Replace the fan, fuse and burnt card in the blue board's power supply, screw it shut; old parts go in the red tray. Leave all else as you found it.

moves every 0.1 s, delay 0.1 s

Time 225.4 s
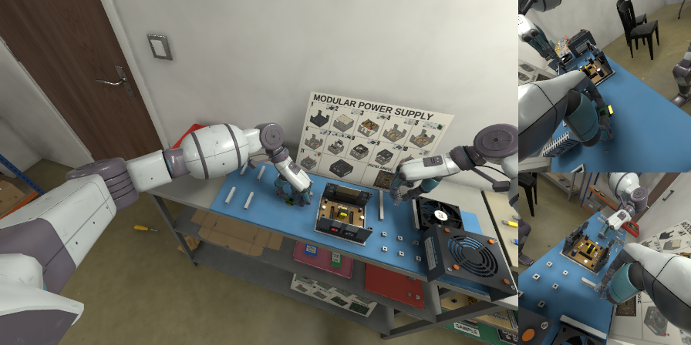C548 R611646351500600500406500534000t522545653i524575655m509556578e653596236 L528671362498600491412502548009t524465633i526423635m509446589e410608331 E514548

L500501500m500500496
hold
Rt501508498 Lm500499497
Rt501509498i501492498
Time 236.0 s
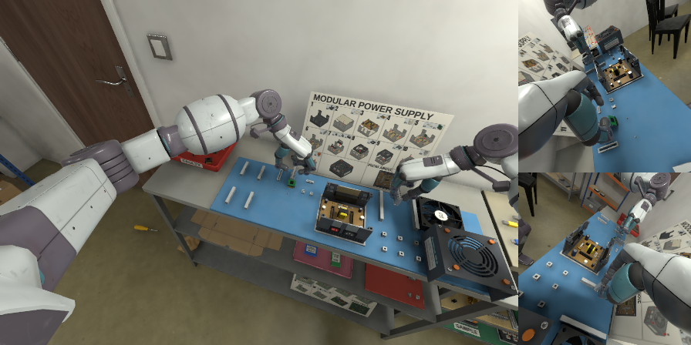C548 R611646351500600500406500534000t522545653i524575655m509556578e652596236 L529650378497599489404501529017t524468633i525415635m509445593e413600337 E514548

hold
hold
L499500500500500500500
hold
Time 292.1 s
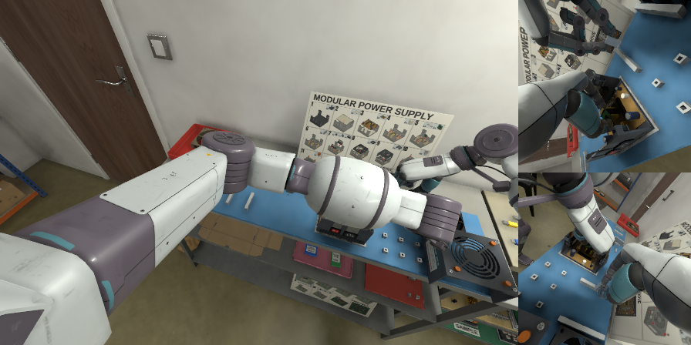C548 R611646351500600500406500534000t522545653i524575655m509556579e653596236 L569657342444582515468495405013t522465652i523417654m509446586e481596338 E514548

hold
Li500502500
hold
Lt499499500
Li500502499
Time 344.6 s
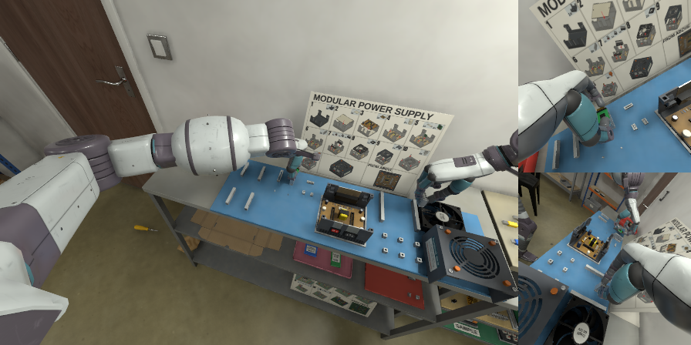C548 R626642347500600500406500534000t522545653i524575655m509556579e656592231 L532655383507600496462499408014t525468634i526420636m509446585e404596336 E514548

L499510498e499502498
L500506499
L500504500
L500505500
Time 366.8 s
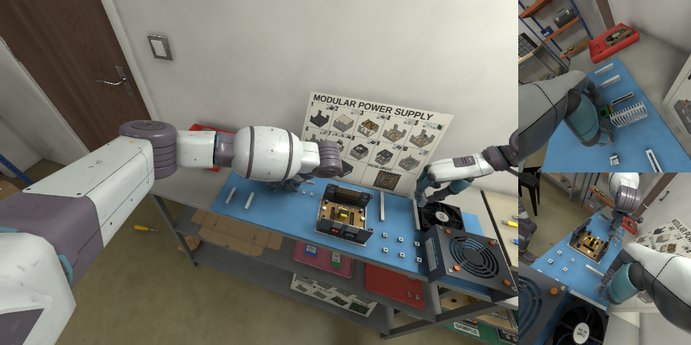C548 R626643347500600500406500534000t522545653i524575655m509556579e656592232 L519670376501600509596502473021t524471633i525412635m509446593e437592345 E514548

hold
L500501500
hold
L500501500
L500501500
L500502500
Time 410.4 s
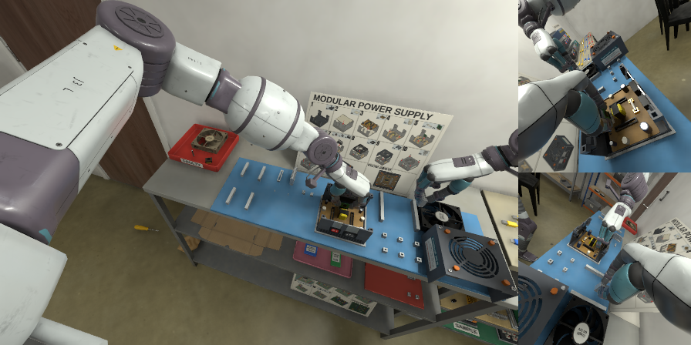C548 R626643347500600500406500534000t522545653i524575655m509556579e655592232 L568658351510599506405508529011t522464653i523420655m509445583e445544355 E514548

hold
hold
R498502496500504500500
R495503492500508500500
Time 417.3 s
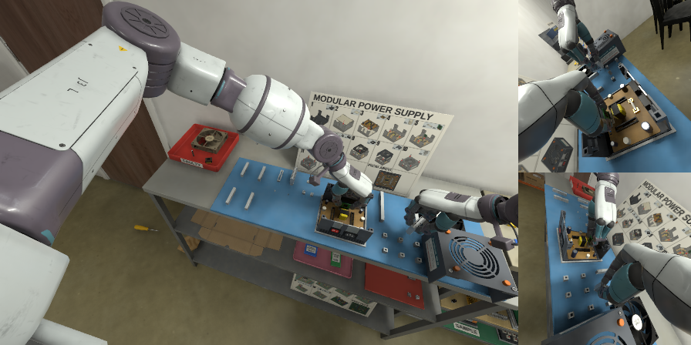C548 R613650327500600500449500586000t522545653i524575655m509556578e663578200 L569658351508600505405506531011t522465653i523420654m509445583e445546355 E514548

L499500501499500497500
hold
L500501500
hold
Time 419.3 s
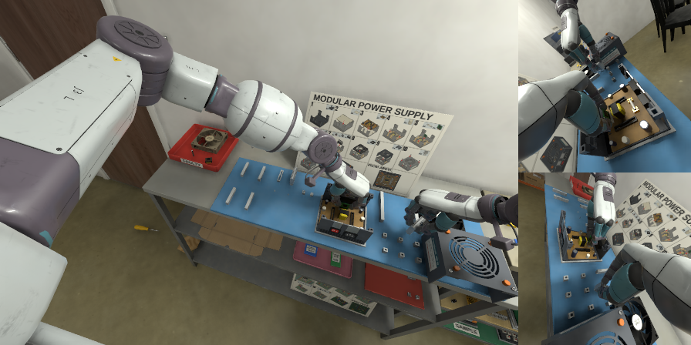C548 R613650327500600500449500586000t522545653i524575655m509556578e663578200 L569659351510599504405508531011t521464653i523420655m509444579e443549355 E514548

L500502501
L500502501
L500503501
hold
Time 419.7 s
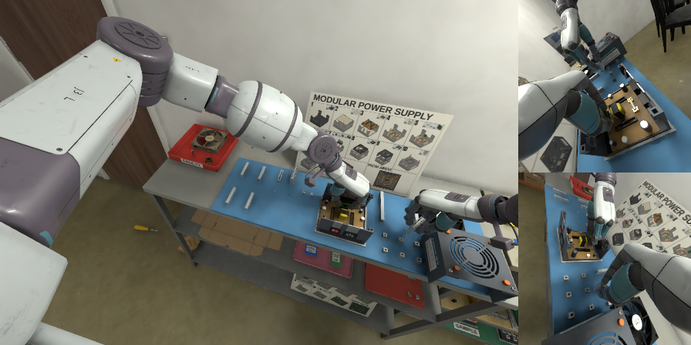C548 R614650327500600500449500586000t522545653i524575655m509556578e663578200 L569659351510599504405508531011t521463653i523421655m509444579e443549355 E514548

hold
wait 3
L500503500t503482495i503518495
L500504500t503481494i503519494
Lt503480494
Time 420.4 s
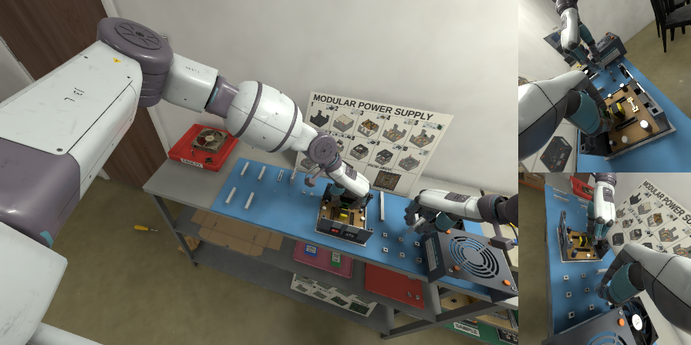C548 R614650327500600500449500586000t522545653i524575655m509556578e663578200 L569659351510599504405508531010t521463653i524421655m509444579e443549355 E514548

L500505500
hold
L500505500
L500506500
hold
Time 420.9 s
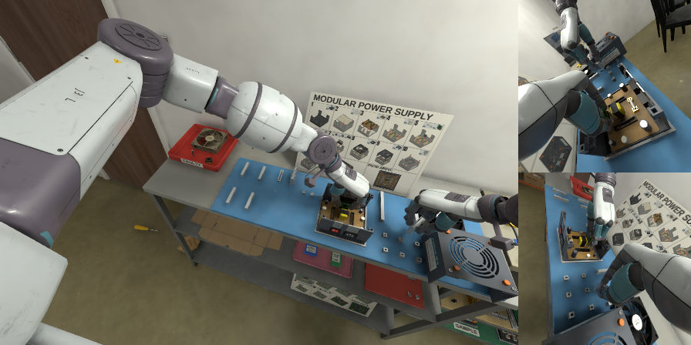C548 R614650327500600500449500586000t522545653i524575655m509556578e663578200 L569659351510599504405509531010t521463653i524421655m509444579e443550355 E514548

hold
hold
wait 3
L500506501
Le503500500
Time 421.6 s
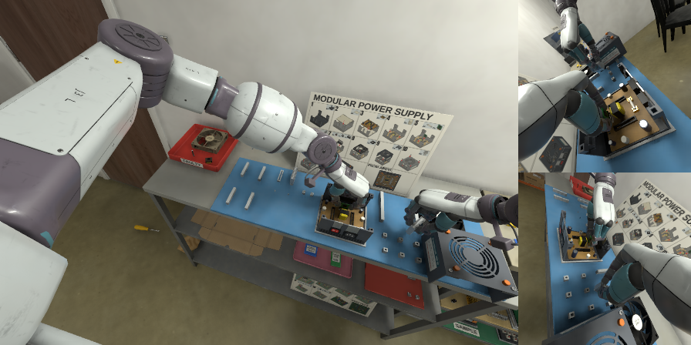C548 R614650327500600500449500586000t522545653i524575655m509556578e663578200 L569660351511599504405509531010t521463653i524421655m509444579e443550355 E514548

hold
hold
L499504500
hold
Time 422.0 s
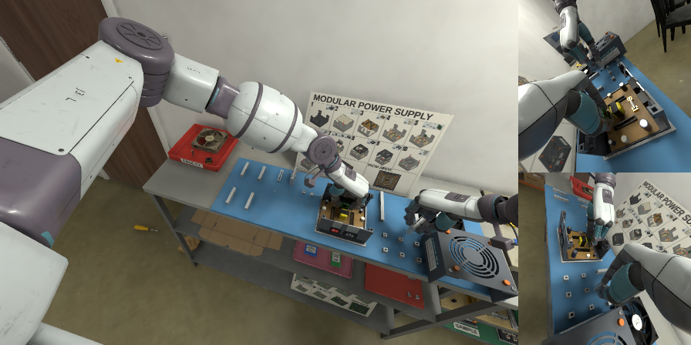C548 R614650327500600500449500586000t522545653i524575655m509556578e663578200 L569660351510599504405509531010t521463653i523421655m509444579e443549355 E514548

hold
hold
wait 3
L500505501t504479494i503520494m500500499
hold
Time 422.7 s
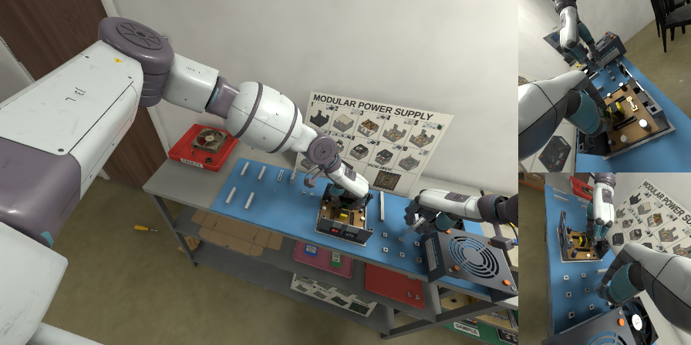C548 R614650327500600500449500586000t522545653i524575655m509556578e663578200 L569660351510599504405509531010t521463653i523421655m509444579e443550355 E514548

L499506501i503521493
hold
L499507500
hold
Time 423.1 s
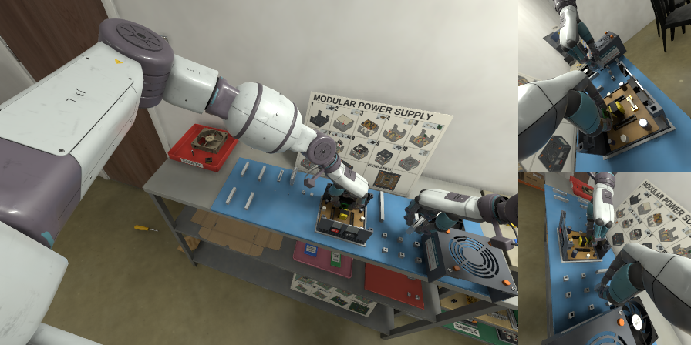C548 R614650327500600500449500586000t522545653i524575655m509556578e663578200 L569661351510599504405509531010t521463653i523421655m509444578e443550355 E514548

L499506500
hold
L499506501
hold
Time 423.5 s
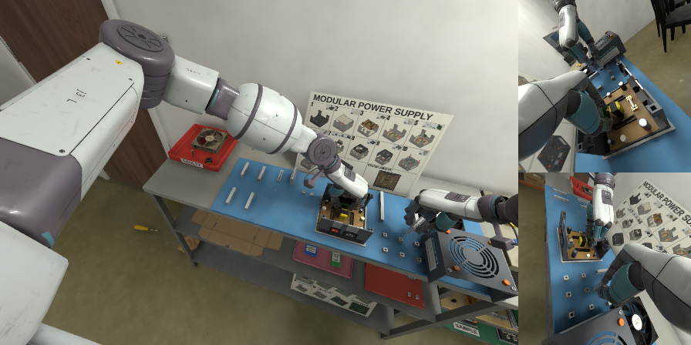C548 R614650327500600500449500586000t522545653i524575655m509556578e663578200 L569661351510599504405509531010t521463653i523421655m509444578e443550355 E514548

hold
R500500501 L499506500
hold
hold
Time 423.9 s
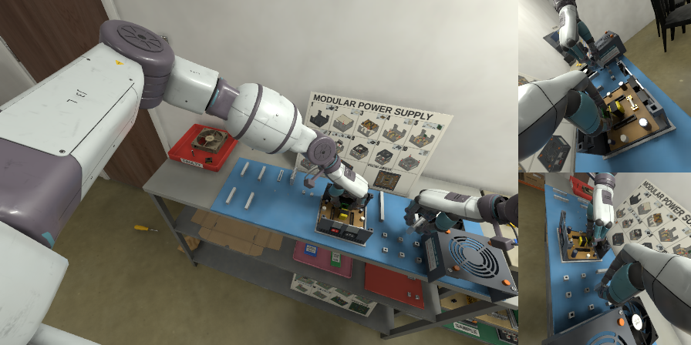C548 R614650327500600500449500586000t522545653i524575655m509556578e663578200 L569661351510599504405509531010t521463653i523421655m509444578e443550355 E514548

L499503500t504478493i504522493
L499500500t503483495i503517495
L499500501t501494499i501506499
Lt500501500i499500500
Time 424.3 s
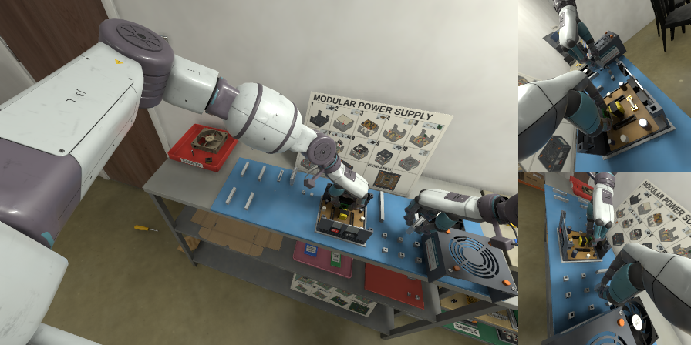C548 R613650327500600500449500586000t522545653i524575655m509556578e663578200 L568660351510599504405508531010t522463653i524420655m509444578e443550355 E514548

hold
Lt500501500i500500499
L500501500t500501500i500500499
Lt500503500i500498500
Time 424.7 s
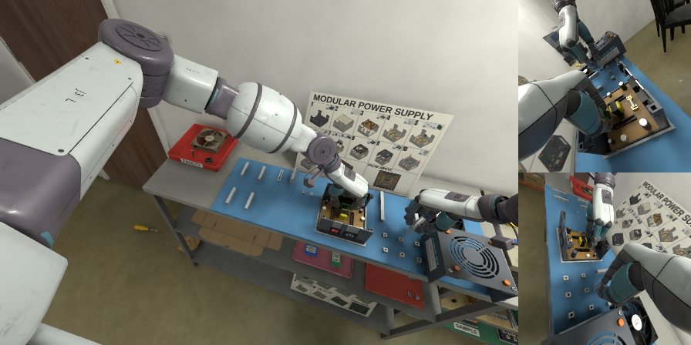C548 R613650327500600500449500586000t522545653i524575655m509556578e663578200 L568660351510599504405508531013t521464653i523418655m509444578e443550355 E514548

Lt500505500i499496500m500501504
Li499495500m500502509
Li500497500m500502509
L500498500m499500509
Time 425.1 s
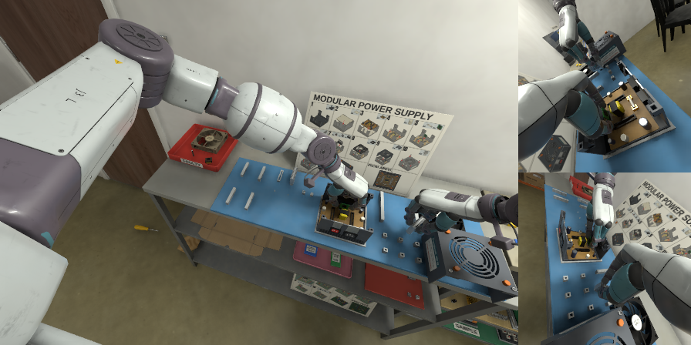C548 R613650327500600500449500586000t522545653i524575655m509556578e663578200 L568660351510599504405508531019t521469653i522413655m509446585e443550355 E514548

Rt500507498 L500488500t500501500i500501500
L498476500t500499500m500499505e495482500
L487471503t500496500i500505500e483479499
L473475505m500500501e470484497
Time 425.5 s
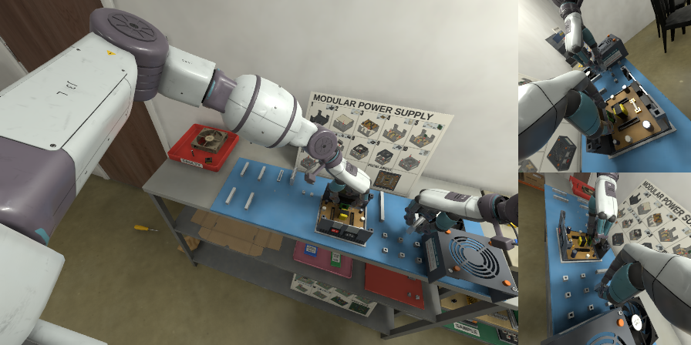C548 R613650327500600500449500586000t522545653i524574655m509556578e662578200 L568654351510599505405508531019t521469653i522414655m509445592e442546354 E514548

L460483511i501505500e457495496
L454489516t500497500i500504500e452503494
L454498524498499501500t501500500e454512493
L459501531497498502500t501493499i501509498m500500498e461515492
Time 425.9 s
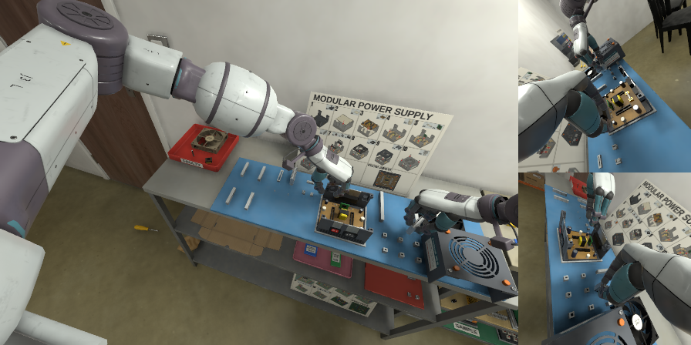C548 R613650327500600500449500586000t522545653i524575655m509556578e663578200 L550647358510599504405508530011t522465653i523420655m508446593e422543352 E514548

L464505537497497502500t500499500i500501500m500500501e470518492
L467508539497497502500t500498500i501503500m500501500e477519494
L470508539497497502500t500494498i501506498m500500497e484516495
L473509534497497502500t499501501i499498501m500499500e489513496
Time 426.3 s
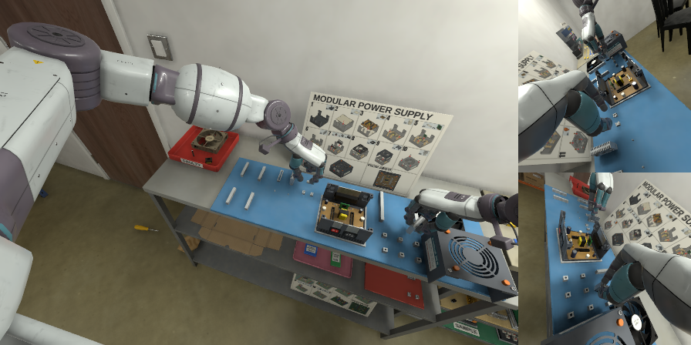C548 R613650328500600500449500586000t522545653i524575655m509556578e662578200 L537649372508600501404507527006t522462653i524424654m509446592e412549350 E514548

L480505527i499495501m500500501
L486504518499499501500
L493503508m500500501
L498500504500499501500
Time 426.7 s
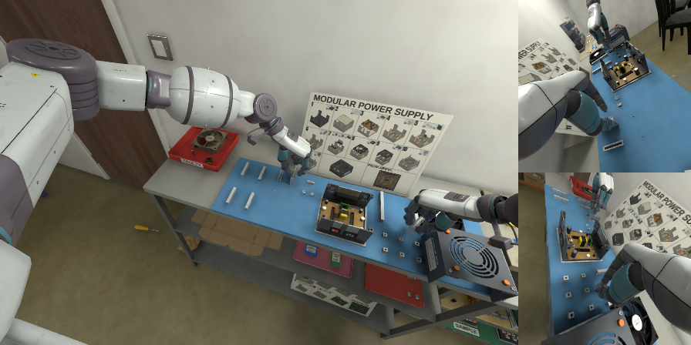C548 R614650328500600500449500586000t522545653i524575655m509556578e663578200 L529652382506600498403507524009t521463654i523421655m509446593e409555349 E514548

hold
hold
L500510500
L500518500
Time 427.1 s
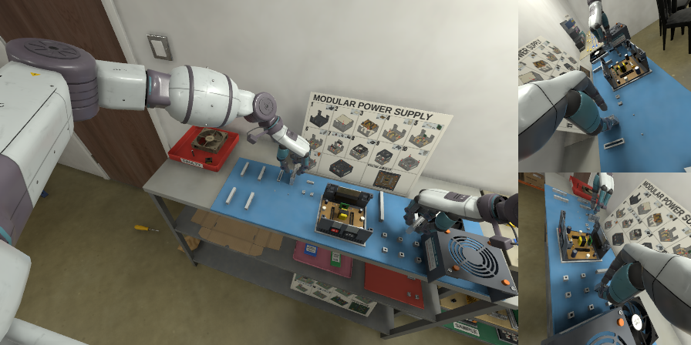C548 R614650328500600500449500586000t522545653i524575655m509556578e663578201 L529653382506600499403506524009t521463654i523421655m509446593e409555349 E514548

L500522500
L500517501e504508501
L500509501
hold
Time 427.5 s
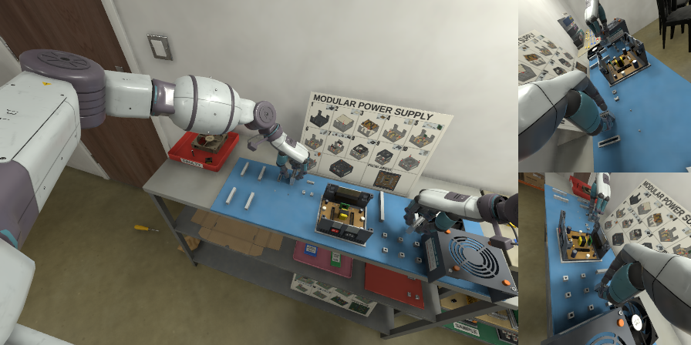C548 R613650327500600500449500586000t522545653i524574655m509556578e663578200 L529660382506600498403506524009t521463654i523421655m509446593e410559349 E514548

hold
Lt500495500i500504500
Lt500493500i500505500
Li501505500
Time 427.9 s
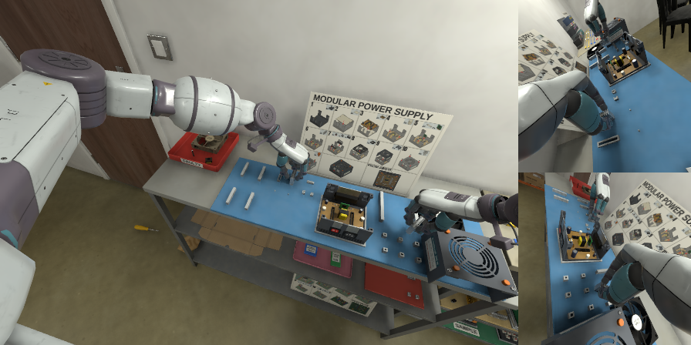C548 R614650328500600500449500586000t522545653i524575655m509556578e663578200 L529660382506600499403506524006t521461654i523423655m509446593e410559349 E514548

Lt500495500i501506500
Lt501494498i501506498m500500499
Lt501487495i502513495m500500496
L500499500t502483494i503516494
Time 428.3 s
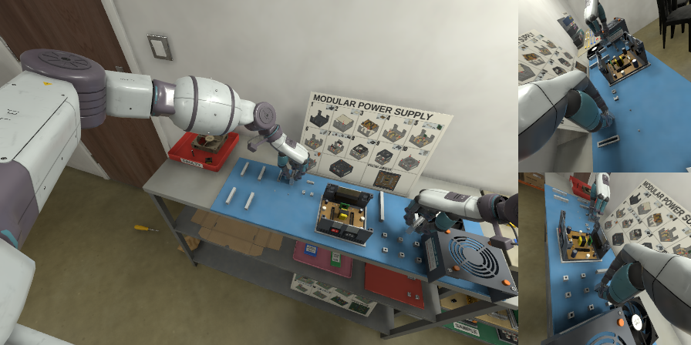C548 R613650328500600500449500586000t522545653i524575655m509556578e663578200 L529660382506600498403506524000t521456653i524427655m509445591e410559349 E514548

L500495500t501485495i502515495m500500496
L500487499t502482494i503518494m500500496
L500477497t502481493i503519493m500500496
L503476487m500500496
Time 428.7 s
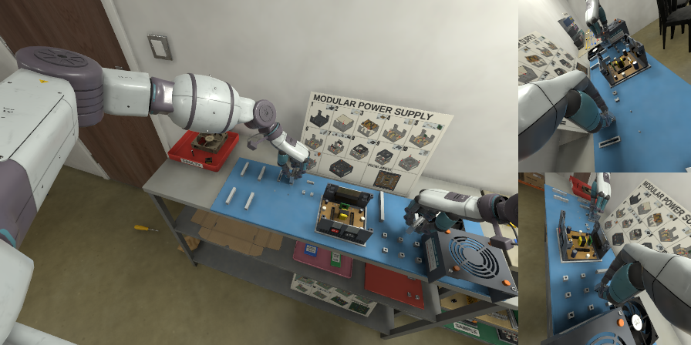C548 R613650327500600500449500586000t522545653i524575655m509556578e663578200 L529655381506600499403506524000t521456653i524427655m509445586e409556349 E514548

L507482470t502482494i503518493m500500496e496478500
L511491455e499476501
L513494448m500500496e502476501
L515497447e508477503
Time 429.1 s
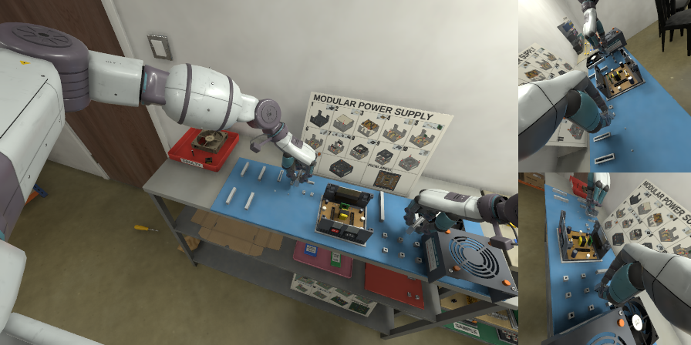C548 R613650327500600500449500586000t522545653i524575655m509556578e663578200 L533650366506600499403506524000t521455653i525427655m509445582e408547349 E514548

L518498450e517476504
L525499456i503517494m500499498
L536499465
L542502473e550483510
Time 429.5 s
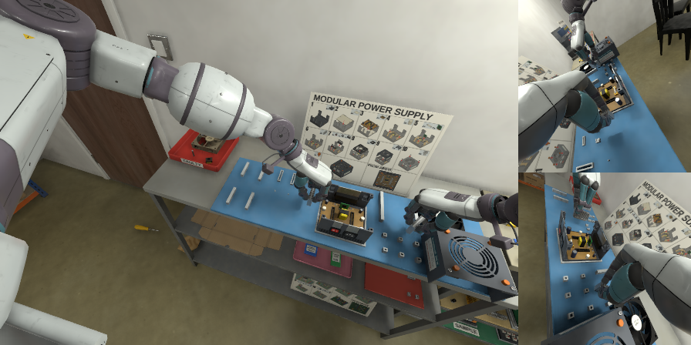C548 R614650328500600500449500586000t522545653i524575655m509556578e663578201 L543649348506600499403506524000t521455653i525427655m509444579e420537352 E514548

L542504480
L533505489t503483495
L519510494
L506511498
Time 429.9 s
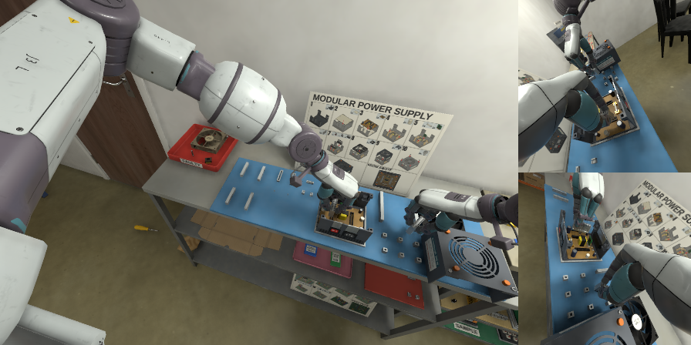C548 R613650327500600500449500586000t522545653i524575655m509556578e662578200 L556652341505600498403505524000t521455653i525427655m509444578e435534354 E514548

hold
L499501500t503484494i501516494
Lt503485495
Li501515495
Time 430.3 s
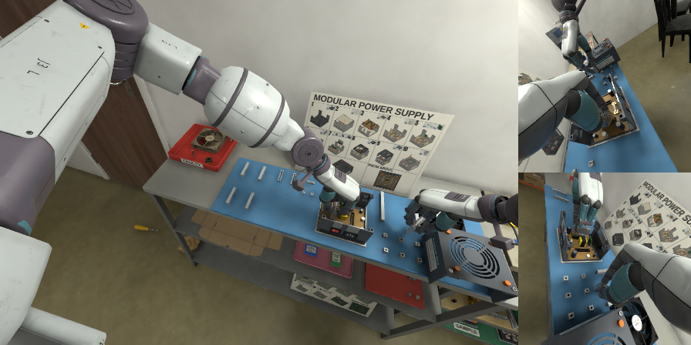C548 R613650327500600500449500586000t522545653i524575655m509556578e663578200 L556653341506600498403506524000t521456653i524427655m509444578e436535354 E514548

hold
L500500500501500500500
L500502500505500499500e515480498
L500504498508500498500e530461496
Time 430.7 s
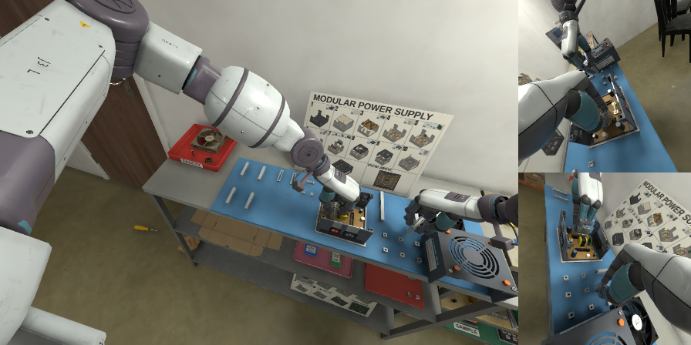C548 R613650327500600500449500586000t522545653i524574655m509556578e663578200 L556653341506600499403506524000t521455653i524427655m509444578e437535354 E514548

L499503496507500498500e521472497
L499503495505500498500e501497500
L499502499505500498500e484518502
Rt502507498 L499501501505500498500
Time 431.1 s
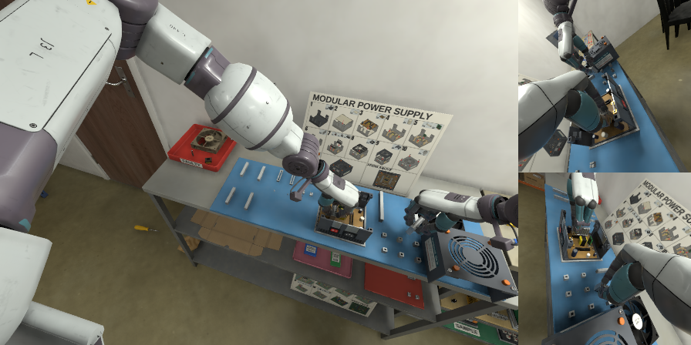C548 R613650327500600500449500586000t522545653i524574655m509556578e662578200 L556655340509599508403507524000t521455653i524427655m509444578e442526353 E514548

L499502501504500498500
L500503501503500499500t503486496
L501502500
L501502500
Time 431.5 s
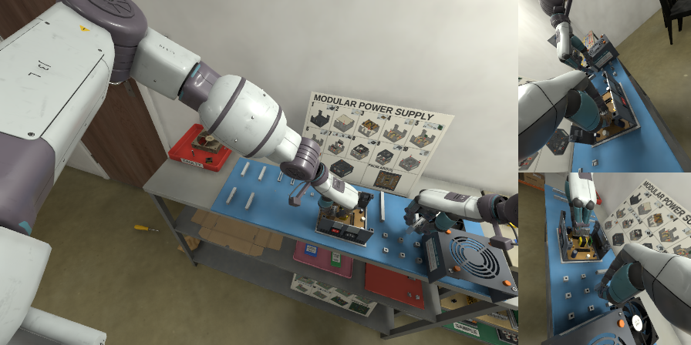C548 R614650328500600500449500586000t523545653i524574655m509556578e663578200 L556656341511598513403507525000t522456653i524427655m509444578e435537354 E514548

hold
L501501500
L501500499
L502500499
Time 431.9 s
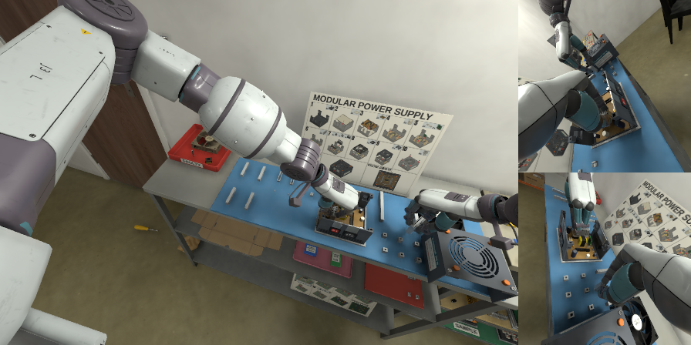C548 R614650328500600500449500586000t523545653i524574655m509556578e663578200 L557656341511598513403507525000t522456653i524427655m509444578e435538354 E514548

L503500499
L503500499i502514495
L502501499
hold
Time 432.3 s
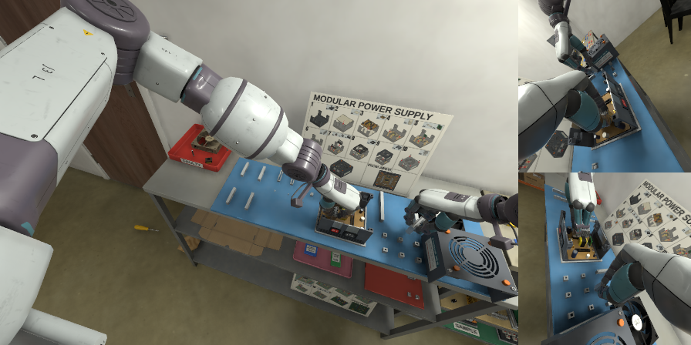C548 R613650328500600500449500586000t523545653i524574655m509556578e663578200 L558656340511598514403507525000t522456653i524427655m509444578e436538354 E514548

L499502500
L497502500
L497502500
hold
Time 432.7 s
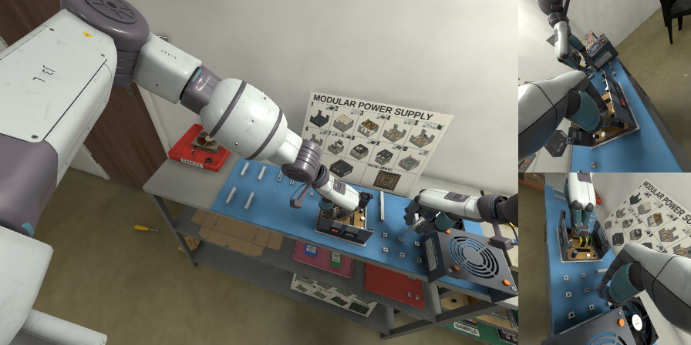C548 R613650327500600500449500586000t523545653i524574655m509556578e663578200 L557657340511598514403507525000t522456653i524427655m509444578e435539354 E514548

hold
hold
L499501498500498500500
L499501498500497500500
L498501497500496500500
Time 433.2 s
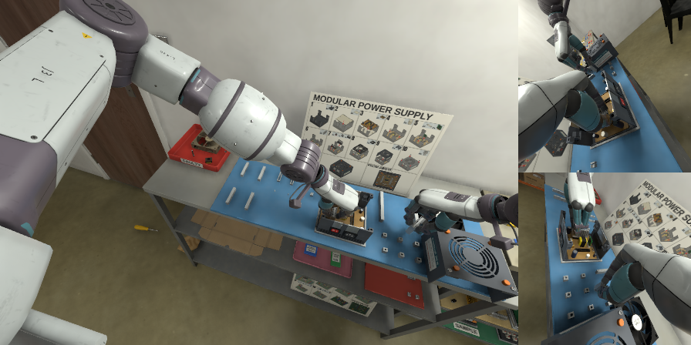C548 R613650328500600500449500586000t523545653i524574655m509556578e662578200 L556657340511599514403507523000t522456653i524427655m509444578e432542354 E514548

L498499498499496500500
L499500500494497501500
L501501502489498503500e533459501
L501501504489499504500e537456500
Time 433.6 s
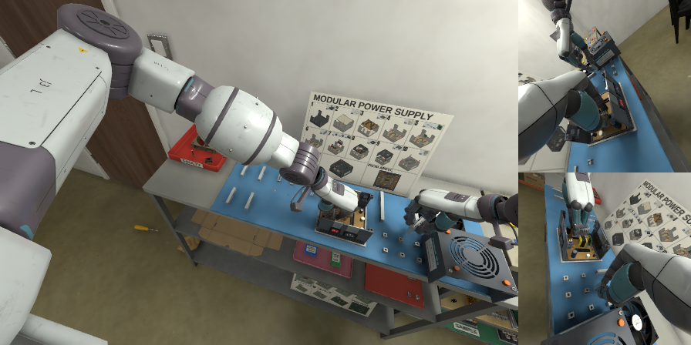C548 R614650327500600500449500586000t523545653i524574655m509556578e663578200 L556657340509599509402508519000t520455653i524427655m509444578e436538354 E514548

L501501504492498503500e527470499
L501500504493498502500e506497500
L501500504494498502500e488521501
L500500503494502501500e476538502
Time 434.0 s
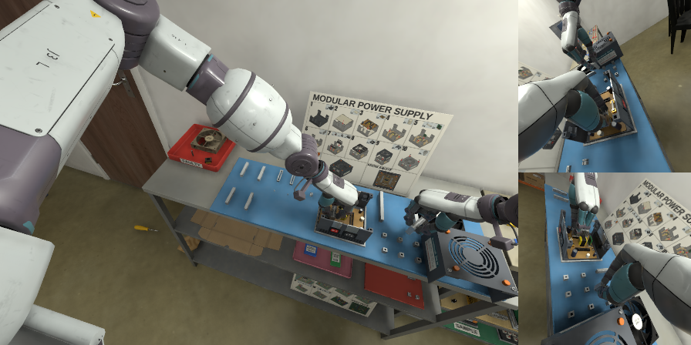C548 R613650328500600500449500586000t523545653i524574655m509556578e662578200 L556657341505600498401506516000t521455653i524427655m509444578e439535354 E514548

L500500502496507501500
Rt500507498 L500501502498511501500
L501499501499512500500
L501500500
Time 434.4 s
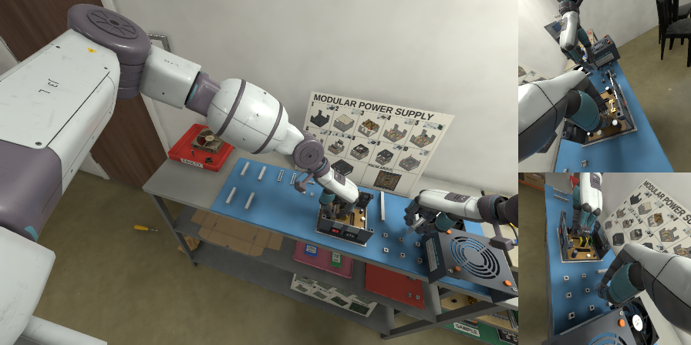C548 R613650327500600500449500586000t522545653i524574655m509556578e663578200 L557657341503600493403505526000t522455653i524427655m509444578e432550354 E514548

L500502499500499499500
L500501500501495500500
L499501499501496500500
hold
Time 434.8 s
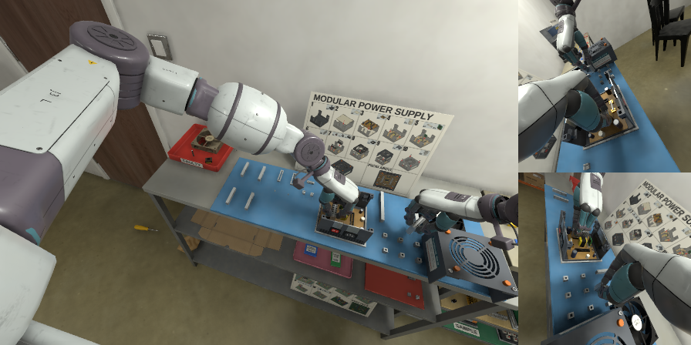C548 R614650327500600500449500586000t522545653i524574655m509556578e663578200 L557657342504600493403505526000t522455653i524427655m509444578e433549354 E514548

L500501500
hold
Lt501493498i501508498
Lt499500500i500501500
